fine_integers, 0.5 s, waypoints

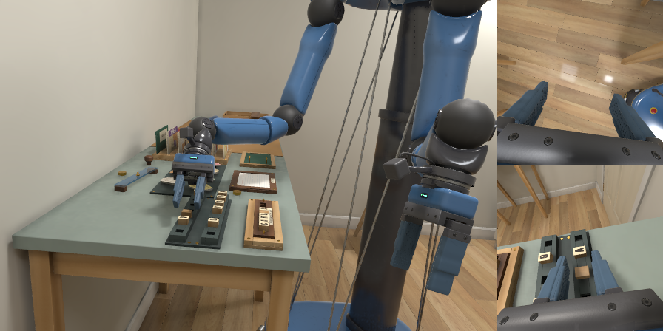R 616 13 59, 43 69 -58, 85 -53 0, 36. L 429 460 86, 31 9 -95, -45 -87 -23, 94. Base. Camera 896 736 348, -50 -83 -25, -86 50 7
61583,1334,5894,-21506,-11908,-10981,3576,42930,46033,8569,-28528,7342,-4265,9400,0,0,0

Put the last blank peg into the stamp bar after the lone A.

61560,1279,4438,-21509,-11893,-10994,3576,42930,46021,8557,-28526,7342,-4269,9400,5,7,-1
